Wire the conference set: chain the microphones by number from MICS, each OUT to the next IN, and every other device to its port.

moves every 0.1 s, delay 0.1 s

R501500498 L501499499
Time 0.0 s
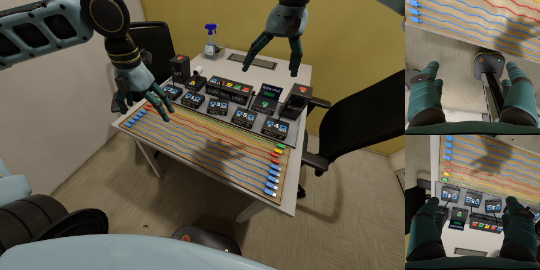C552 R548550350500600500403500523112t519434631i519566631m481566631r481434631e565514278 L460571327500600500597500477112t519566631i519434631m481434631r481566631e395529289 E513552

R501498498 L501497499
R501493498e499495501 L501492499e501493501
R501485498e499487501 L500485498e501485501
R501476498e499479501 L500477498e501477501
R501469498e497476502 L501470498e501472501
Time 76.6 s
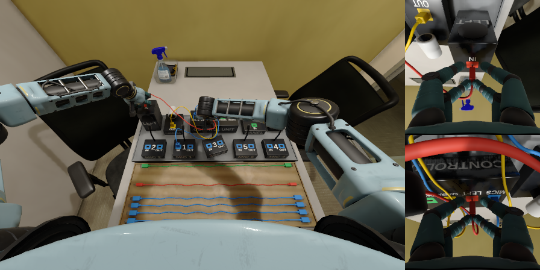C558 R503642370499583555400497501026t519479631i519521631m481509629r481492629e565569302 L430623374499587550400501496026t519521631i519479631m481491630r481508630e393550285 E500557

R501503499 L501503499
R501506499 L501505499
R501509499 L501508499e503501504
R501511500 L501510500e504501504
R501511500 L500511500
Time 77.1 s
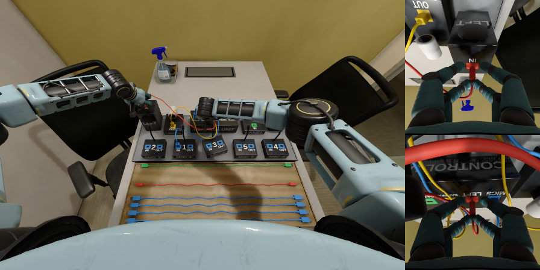C558 R503643370499583556400497501026t519479631i519521631m481509629r481492629e565569302 L430624374499587550400501496026t519521631i519479631m481491630r481508630e393550285 E500557

R501513500 L500513500
R502515500 L500515500
R502517501499500500500 L500517501
R501518501 L500518501
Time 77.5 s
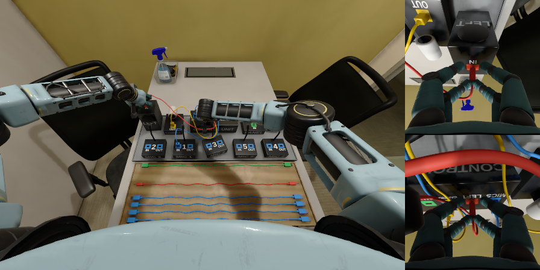C557 R503644371498582557400497501026t519479631i519521631m481509628r481492628e563571303 L430625375499586551400501496026t519521631i519479631m481491629r481508630e393550287 E500557

hold
R501514502 L499515502
R501509502 L500510502
R501505502 L500504502
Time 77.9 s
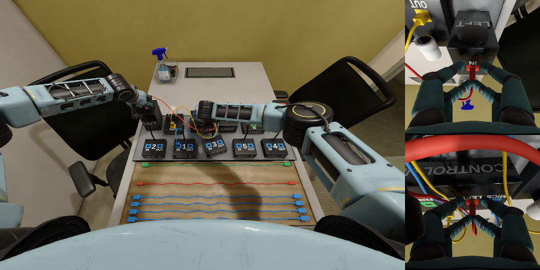C557 R503645372498581558400497501026t519479631i519521631m481509628r481492628e563571304 L429626376498585552400501496026t519521631i519479631m481493628r481506628e394551288 E500557

R501501502 L500500501
R501499501 L500497501
hold
hold
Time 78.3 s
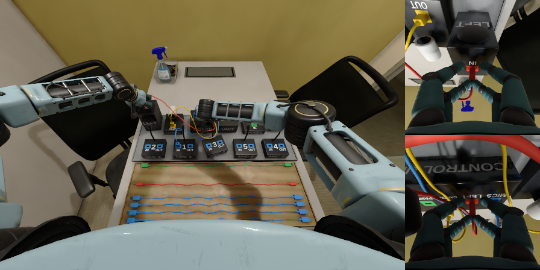C558 R503644370498582557400497501026t519479631i519521631m481509628r481492628e565570302 L430625374499587550400501496026t519521631i519479631m481493629r481506629e394550286 E500557

hold
hold
Lr500477486
L501500499
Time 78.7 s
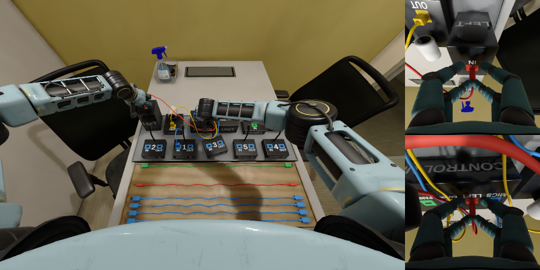C558 R503644370498583556400497501026t519479631i519521631m481509628r481492628e565570301 L430625374499587549400501496026t519521631i519479631m481493629r481506629e394550285 E500557

R501505499 L501503499
R501509499 L501506499
R501512499 L501510499
R502516499 L501514500
R502519500 L501516501
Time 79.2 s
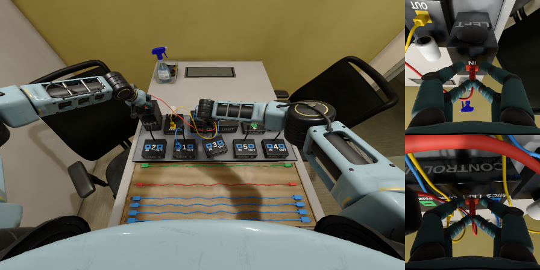C557 R503644371498582557400497501026t519479631i519521631m481509628r481492628e564571302 L430626374499587550400501496026t519521631i519479631m481493629r481506629e393550286 E500557

R502521501 L501518501
L500519501
R501519502 L500517501
R501514502 L500512502
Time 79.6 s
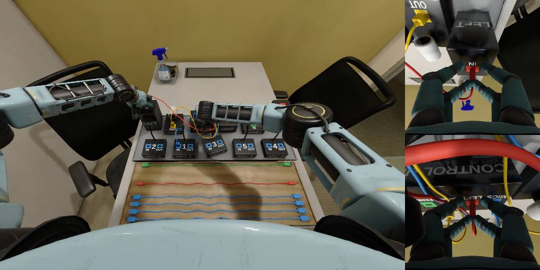C557 R503645372498581558400497501026t519479631i519521631m481509628r481492627e563572304 L429627376498585552400501496026t519521631i519479631m481493629r481506629e394552289 E500557

R501508502 L500507502
R501503502 L500501502
R501498502 L500497501
R501498501 L500496501
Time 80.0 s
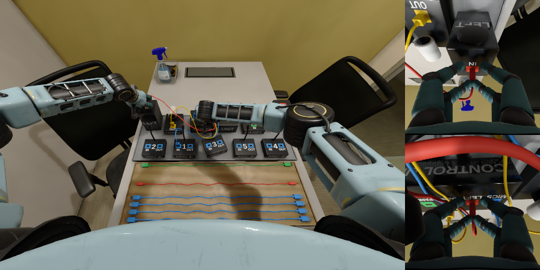C557 R503644371498582558400497501026t519479631i519521631m481509628r481492627e564571303 L430626375498586551400501496026t519521631i519479631m481493629r481506629e393551287 E500557

hold
hold
hold
R501503498
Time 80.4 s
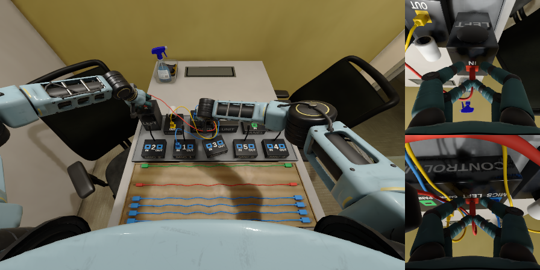C558 R503644370498583556400497501026t519479631i519521631m481509628r481492628e565570301 L430625374499587549400501496026t519521631i519479631m481493629r481506629e393550285 E500557

R501507498
R501509498
R501512498
R502515499
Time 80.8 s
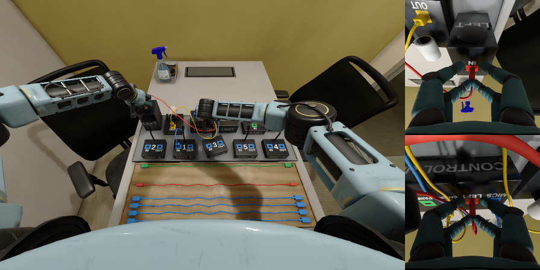C558 R503644370498583556400497501026t519479631i519521631m481509628r481492628e565571301 L430625374499587549400501496026t519521631i519479631m481493629r481506629e393550285 E500557

R502517499
R502517501
R501519499
hold
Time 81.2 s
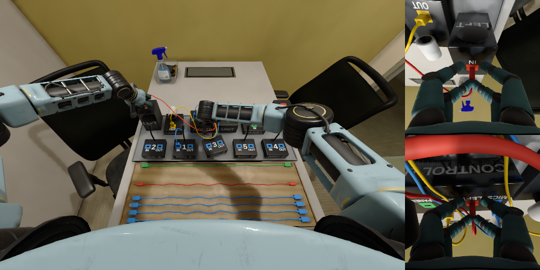C557 R503645371498582557400497501026t519479631i519521631m481509628r481492628e564572302 L430625374499587550400501496026t519521631i519479631m481494628r481504629e393550286 E500557

R500501501500500500500 L501501502
hold
hold
hold
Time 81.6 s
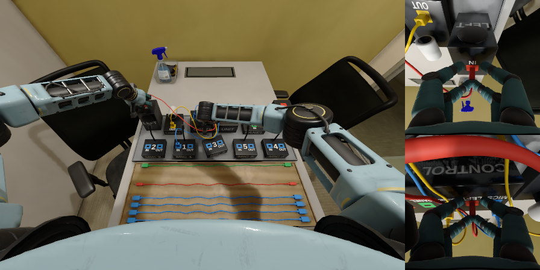C557 R503645371499581558400497501026t519479631i519521631m481508627r481493627e564572301 L430625374499587549400501496026t519521631i519479631m481494628r481504629e393550286 E500557

hold
hold
hold
R502499501497500501500
R502497500495500501500
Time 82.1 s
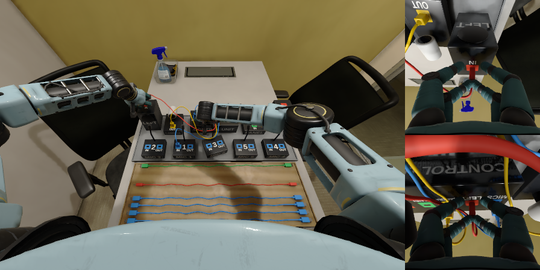C558 R503645370499581558400497501026t519479631i519521631m481507628r481493627e564572301 L430625374499587549400501496026t519521631i519479631m481494628r481504629e393550285 E500557

R502496500
hold
hold
R501498501
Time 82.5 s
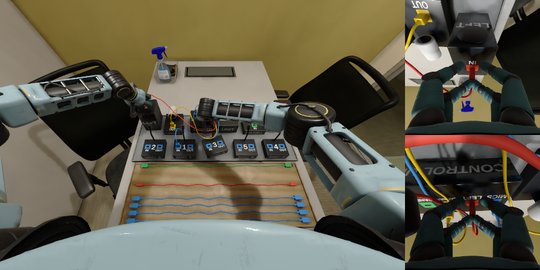C558 R503645370498584554400497501026t519479631i519521631m481507628r481493628e565571301 L430625374499587549400501496026t519521631i519479631m481494628r481504629e393550285 E500557

hold
hold
R501492501500499500500t500502500i500499500m500515504r500484504 L500493499t500499500i500502500m500486503r500516503
R501483501499499500500m500518504r500482504 L500486499499501500500m500485503r500517503
R502470501497496500500m500520504r500480504 L500473499497504500500
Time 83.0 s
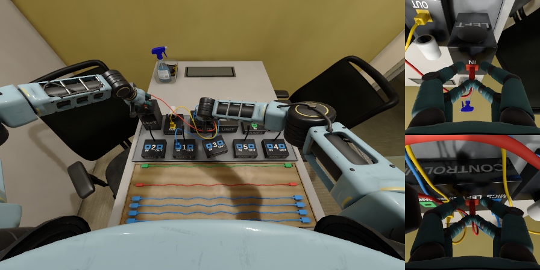C558 R503644370498584554400497501025t519480631i519521631m481511629r481489629e565571301 L430624374499587549400501496025t519521631i519479631m481490629r481509629e393550285 E500557

R503461499493491500500m500508501r500492501 L500463499494508500500m500492501r500508501
R506454498489485499500m500499500r500501500 L497455497489514501500m500497500
R508450497485480498500 L494451495485519502500
R513453493481476496500 L491454490482523503500
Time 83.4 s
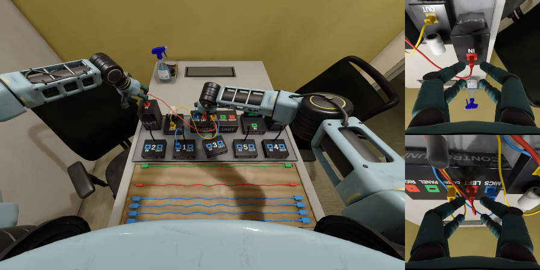C558 R504631370493588547400497491023t519481631i519520631m481522631r481478632e569565302 L429612373503591542400500506023t519520631i519480631m481480631r481520631e392546283 E500557

R517459489479472495500 L487461485480526504500m500501500r500499500
R523469482479471493500m500499500 L483471477479528505500e508489506
R527478477479470492500 L479481471479528507500e506489503
R531486472480470490500 L476489466480528509500
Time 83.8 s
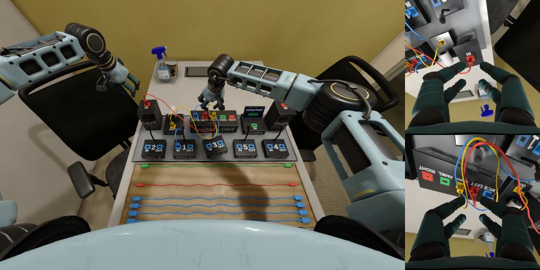C558 R510619366489597523407499462023t519481631i519520631m481520631r481480631e573558302 L424601368507598520406500534023t519520631i519480631m481480631r481520631e394542284 E500557

R533491470480470488500 L474495463481528511500
R534494469481470486500 L473499463481528512500
R534496469482470484500 L473502463482528514500
R533497470484470483500 L474503463483528516500
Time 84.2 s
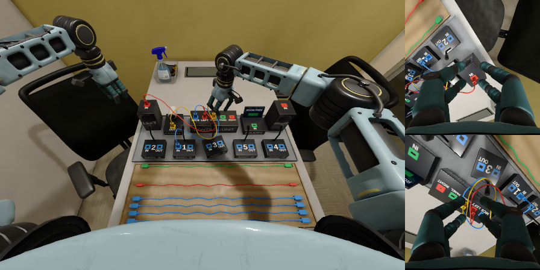C558 R520617356499600500425499434023t519481631i519520631m481520631r481480631e575555302 L415599356498600498421500562023t519520631i519480631m481480631r481519631e393540284 E500557

R532498470486471482500 L475505463484528517500
R532499469487471480500 L476507463486528518500
R531500469489471479500 L477510464487528519500e494497493
R530502469490470478500 L478512464489528520500
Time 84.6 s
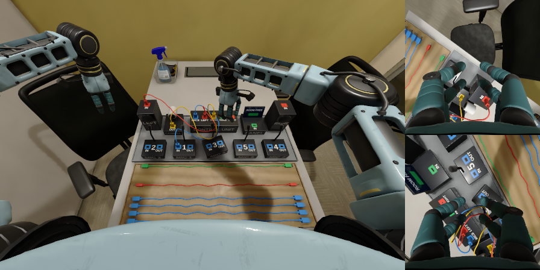C558 R531616346521597488451500413023t519481631i519520631m481520631r481480631e576553302 L406601344477596486445499583023t519520631i519480631m481480631r481519631e391540281 E500557

R529504469492470478500e502491500 L480515465490528521500
R529507469494471478500e501485500 L482518466492528521500e494501493
R528509468496471477500e498479500 L483521467494527522500e490505488
R527513469498471477500e494480501 L484525468496527522500
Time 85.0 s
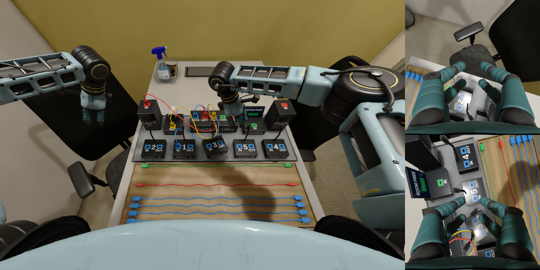C558 R540617337547588492482501402023t519481631i519520631m481520631r481480631e577550302 L399606333451586488474499597023t519520631i519481631m481481631r481519631e388539277 E500557

R526516469499471476500e493486501 L486529470497528522500
R524521470501471477500 L488533473499528522500
R521525472503471477500 L491536476501528521500e493521493
R518531475505471478500 L494539479503527521500e494530495
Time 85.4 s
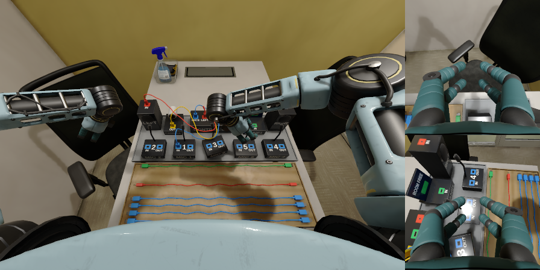C558 R549623328568572512516501401023t519481631i519520631m481520631r481480631e576545302 L393615325429571505506499600023t519520631i519481631m481481631r481519631e384542273 E500557

R514534478506471479500 L497541482504527520500
R510535482507473481500 L499540486506526519500e500537498
R506534486508475484500 L501536489506524516500e501534498
R504528490507481488500 L501529492505519513500e501530497
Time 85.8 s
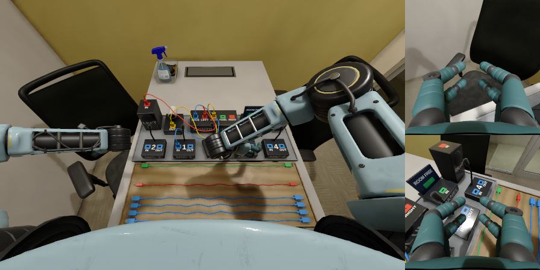C558 R553633322575553539546500411023t519481631i519520631m481520631r481480631e569550304 L391628320420552530535500594023t519520631i519481631m481481631r481519631e383551272 E500557

R502521494505486491500 L501521495504513509500e502523498
R501512496503492495500 L501512497503508505500e501512499
R501506498 Le501507499
hold
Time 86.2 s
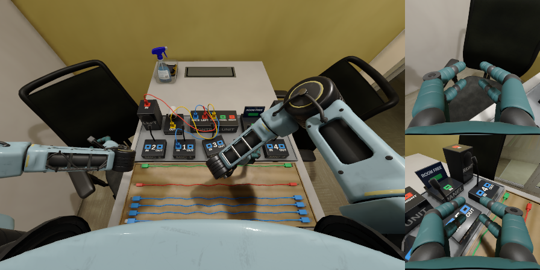C558 R554640320573543554559500420023t519481631i519520631m481520631r481480631e561557304 L391635319421543544549500587023t519520631i519481631m481481631r481519631e384560271 E500557

hold
L501499499
hold
B499496500
B497486500
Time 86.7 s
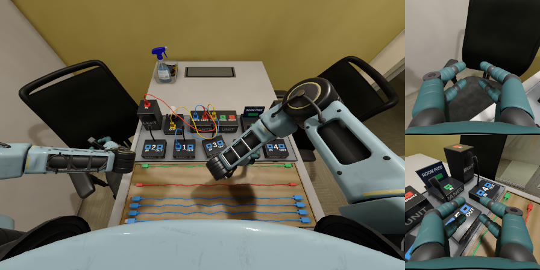C558 R554640320573543554560500420023t519481631i519520631m481520631r481480631e561558304 L391636319421543545549500587023t519520631i519481631m481481631r481519631e383561271 E500557

B495472500
B493459499
B491449499
B490444499
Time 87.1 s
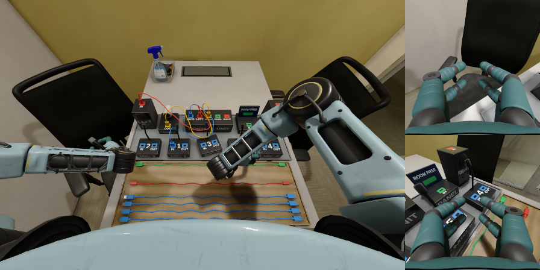C558 R555640320573542554560500420023t519481631i519520631m481520631r481480631e564558304 L393636319422543545549500587023t519520631i519481631m481481631r481519631e386561271 E500557

B490443499
B490447500
B492456500
B494468500
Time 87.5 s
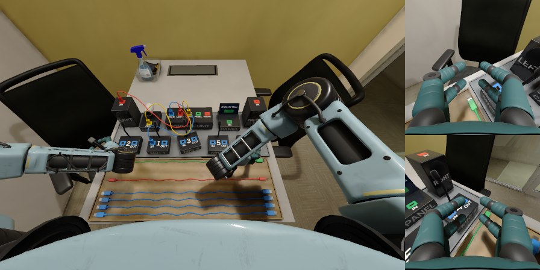C558 R553640320572543554560500420023t519481631i519520631m481520631r481480631e560558304 L391635319421542545549500587023t519520631i519481631m481481631r481519631e382561271 E500557

L497501500500500500500 B497482499
hold
hold
hold
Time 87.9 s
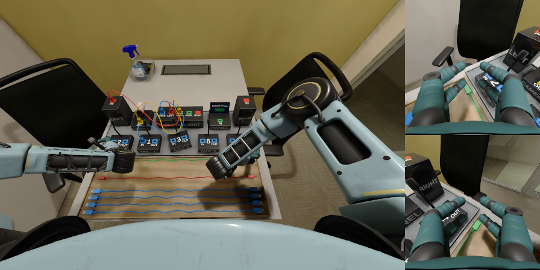C558 R553640321572543554560500420023t519481631i519520631m481520631r481480631e559558304 L390635319421542545549500587023t519520631i519481631m481481631r481519631e382561271 E500557

hold
hold
hold
hold
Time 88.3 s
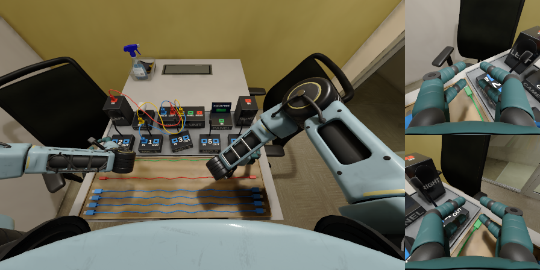C558 R554640320573543554560500420023t519481631i519520631m481520631r481480631e561558304 L392636319421542545549500587023t519520631i519481631m481481631r481519631e384561271 E500557

hold
R499505499 L500506499e501506500
R500511498 L501513499e503513500
R500519497 L502524498e505521500
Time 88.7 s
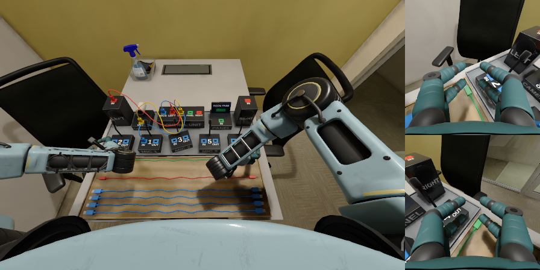C558 R554640320573543554560500420023t519481631i519520631m481520631r481480631e561558304 L391636319421542545549500587023t519520631i519481631m481481631r481519631e384561271 E500557

R499524497 L502532498e509524504
R498527497 L502536498
R498526498 L502536498
R500520498 L501528498
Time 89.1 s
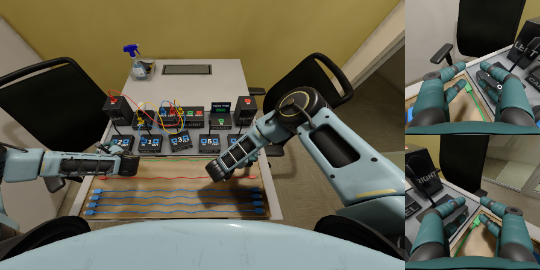C558 R553648320573542554560500420023t519481631i519520631m481520631r481480631e558564303 L392645319421542544549500587023t519520631i519481631m481481631r481519631e386568272 E500557

R502513499 L501519499
R502508499 L500510499
R502504500 L500505499
hold
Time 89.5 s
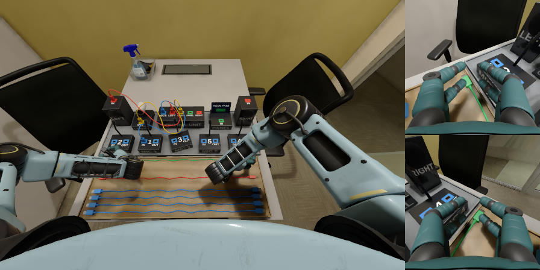C558 R553653320573542554560500420023t519481631i519520631m481520631r481480631e557568302 L392653319421542545549500587023t519520631i519481631m481481631r481519631e389572274 E500557

L500501500
hold
hold
R501500499 L501499499
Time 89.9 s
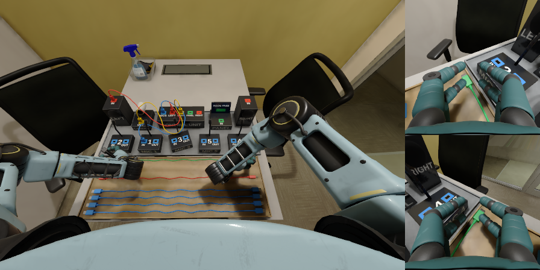C558 R553654320573543554560500420023t519481631i519520631m481520631r481480631e557568302 L391654319421542545549500587023t519520631i519481631m481481631r481519631e389573274 E500557

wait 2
R504505499501503500500 L499504498
R506510498501506500500 L496509497
R508516497501508500500 L495514496
R508517497500508500500 L495516496
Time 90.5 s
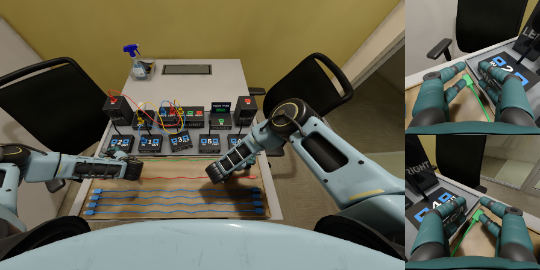C558 R554656320575542551557500418023t519481631i519520631m481520631r481480631e557570301 L390656318421542545549500587023t519520631i519481631m481481631r481519631e389573274 E500557

R507516498 L496515496
R505513499500503500500 L497512497
R503510499 L499509497500499500500
R502507497e504510496 L500506497
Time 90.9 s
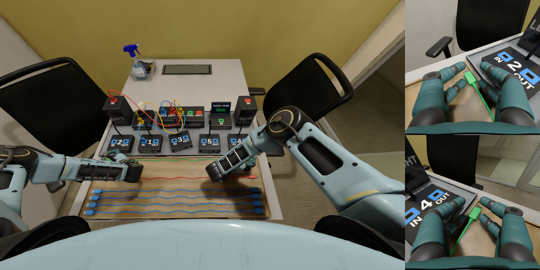C558 R556661319578542547551500414023t519481631i519520631m481520631r481480631e557574300 L389661318421542545549500587023t519520631i519481631m481481631r481519631e391576274 E500557

R502505495e507510496 L500504495
R501504493e507510496 L500503493500500500500
R501503490 L500503490
R501502488r500503499 L501503487e497504494
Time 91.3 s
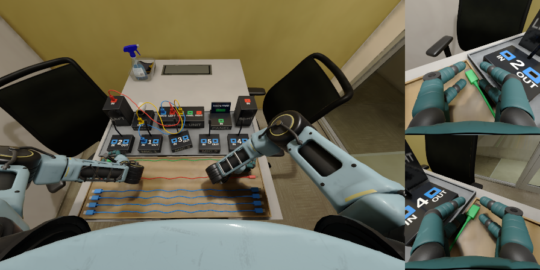C558 R556662318578542547551501414023t519481631i519520631m481520631r481477632e558577299 L388662317421542545549499587023t519520631i519481631m481481631r481522632e391577275 E500557

R500502487 L501503486r500497499e496505491
R500502485r500509498 L501503485r500495498e495505490
R499502484r500512497 L501502486r500493498
R498502484r500516496 L500499488
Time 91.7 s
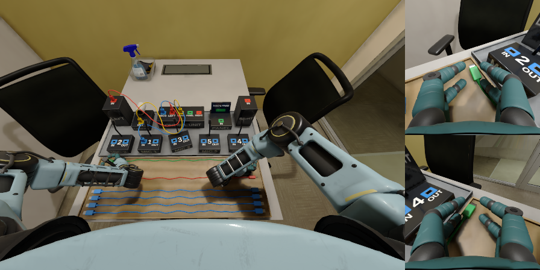C558 R557662315578541547551502414023t519481631i519520631m481520631r481469633e559578298 L389663312421542544549499587023t519520631i519481631m481481631r481522632e390578272 E500557

R498499486r500520495 L500495490r500494499
R498495489497500500500r500523494 L501492493500499500500
R496491493497506500500r500524493 L502489498500492500500
R495487497498514500500r500523493 L504486501500484500500r500499500
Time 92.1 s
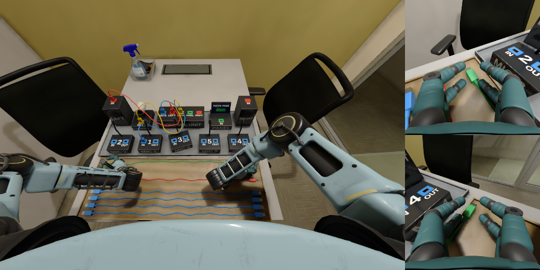C558 R557661312578541546550501413023t519481631i519520631m481520631r481474632e559578298 L389661310421542544548500588023t519520631i519481631m481481631r481518631e389578270 E500557

R495485502499524500500r500509497e495495502 L507485504500475500500r500502500
R494486506500531500500r500495502e493497501 L509485506500469500500e519505521
R494488507500533500500r500490504 L509487507500467500500
R494490505500530501500 L508489505500470500500
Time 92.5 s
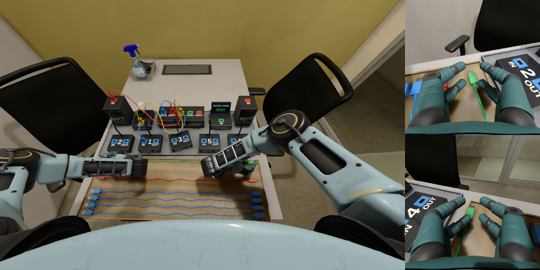C558 R555657313588542523525501403023t519481631i519520631m481520631r481487629e558577299 L390657311412542520522499597023t519520631i519481631m481481631r481519631e391578274 E500557

R497493502500521501500 L506492502499479500500
R499496500500512500500 L503496500500488500500
hold
Rr500499500
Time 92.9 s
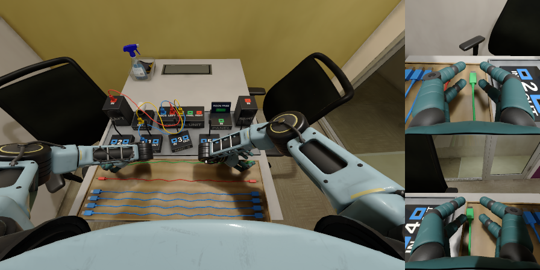C558 R554655313591542502502500400023t519481631i519520631m481520631r481481631e557578298 L392655311410543499499500600023t519520631i519481631m481481631r481519631e396580278 E500557

R501500500 L501499500
hold
hold
hold
R502503498500492501500
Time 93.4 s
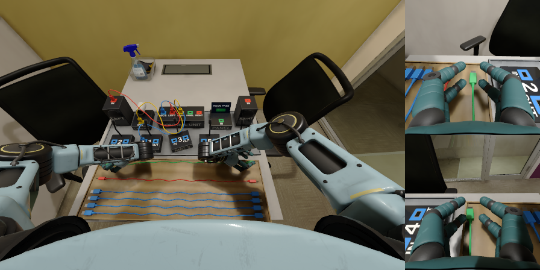C558 R554655313591542502502500400023t519481631i519520631m481520631r481481631e557578298 L392655312410543499499500600023t519520631i519481631m481481631r481519631e396580278 E500557

R503507498500485501500
R504511498500478501500
R505513499500476500500
R504513499500481500500
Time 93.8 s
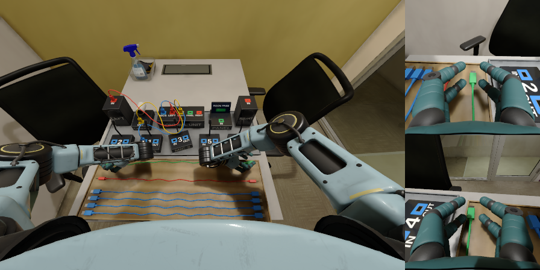C558 R554657313590542514515500401023t519481631i519520631m481520631r481480631e557578298 L392655312410543499499500600023t519520631i519481631m481481631r481519631e396580278 E500557

R503511499
R502509498500495501500
R502508498
R502506496
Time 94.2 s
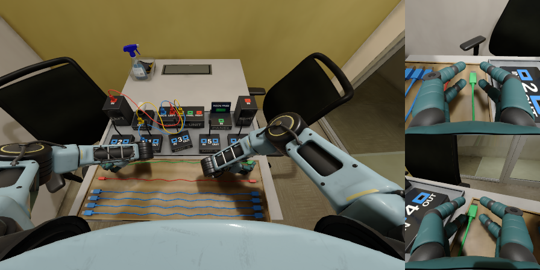C558 R555661314586542528531500405023t519481631i519520631m481520631r481480631e557579298 L392655312410543499499500600023t519520631i519481631m481481631r481519631e396580278 E500557

R502504494
R502504491
R501504489
R501502490
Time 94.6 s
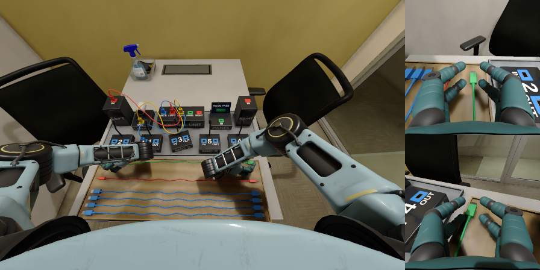C558 R556662313586542529532502405023t519481631i519520631m481520631r481477631e557580298 L392655312410543499499500600023t519520631i519481631m481481631r481519631e397580279 E500557

R501499492498501500500r500506499
R499493496498505500500r500509498
R498486500498511500500r500510498
R496481505499518500500r500503499
